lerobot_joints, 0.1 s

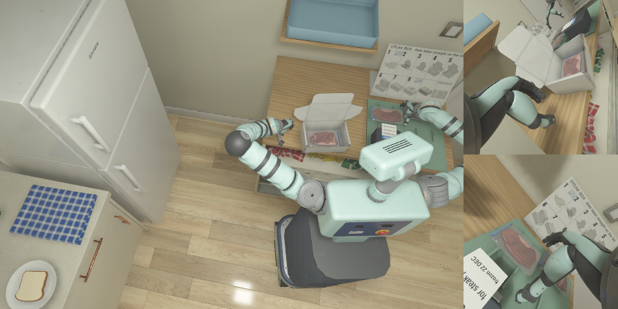R joints 47 82 -40 112 81 -80 78, 510 -356 1010, -1 0 -100, 99 -16 0, 81, tips 13 -17 100, 18 95 101, 4 96 102. L joints 130 84 -148 125 -24 5 119, 431 229 1016, 11 -13 -99, -63 75 -17, 35, tips 13 -15 104, 18 -63 105, 3 -63 105. Torso joints 279. Base. Camera -291 491 2250, 44 0 -90, -2 -100 -1
{"right_j1.pos": 46.9, "right_j2.pos": 81.5, "right_j3.pos": -39.9, "right_j4.pos": 111.8, "right_j5.pos": 80.7, "right_j6.pos": -79.8, "right_j7.pos": 77.7, "right_grip.pos": 100, "right_thumb_x.pos": 12.6, "right_thumb_y.pos": -16.6, "right_thumb_z.pos": 99.7, "right_index_x.pos": 18.0, "right_index_y.pos": 95.1, "right_index_z.pos": 100.7, "right_middle_x.pos": 3.7, "right_middle_y.pos": 96.2, "right_middle_z.pos": 101.7, "left_j1.pos": 129.9, "left_j2.pos": 84.2, "left_j3.pos": -148.0, "left_j4.pos": 124.6, "left_j5.pos": -24.2, "left_j6.pos": 4.6, "left_j7.pos": 119.1, "left_grip.pos": 44, "left_thumb_x.pos": 12.7, "left_thumb_y.pos": -15.2, "left_thumb_z.pos": 104.2, "left_index_x.pos": 17.8, "left_index_y.pos": -63.0, "left_index_z.pos": 105.1, "left_middle_x.pos": 3.4, "left_middle_y.pos": -63.4, "left_middle_z.pos": 104.9, "t1.pos": 279.0, "forward.pos": 0.0, "left.pos": 0.0, "turn_left.pos": 0.0}

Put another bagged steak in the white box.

{"right_j1.pos": 45.3, "right_j2.pos": 81.8, "right_j3.pos": -38.9, "right_j4.pos": 102.6, "right_j5.pos": 81.6, "right_j6.pos": -74.0, "right_j7.pos": 67.9, "right_grip.pos": 100, "right_thumb_x.pos": 12.7, "right_thumb_y.pos": -16.7, "right_thumb_z.pos": 99.6, "right_index_x.pos": 18.0, "right_index_y.pos": 94.9, "right_index_z.pos": 100.7, "right_middle_x.pos": 3.7, "right_middle_y.pos": 96.2, "right_middle_z.pos": 101.7, "left_j1.pos": 129.9, "left_j2.pos": 84.2, "left_j3.pos": -147.9, "left_j4.pos": 124.6, "left_j5.pos": -24.2, "left_j6.pos": 4.6, "left_j7.pos": 119.2, "left_grip.pos": 44, "left_thumb_x.pos": 12.7, "left_thumb_y.pos": -14.8, "left_thumb_z.pos": 104.4, "left_index_x.pos": 17.8, "left_index_y.pos": -63.0, "left_index_z.pos": 105.1, "left_middle_x.pos": 3.5, "left_middle_y.pos": -62.6, "left_middle_z.pos": 104.8, "t1.pos": 279.0, "forward.pos": 0.0, "left.pos": -0.2, "turn_left.pos": 0.0}
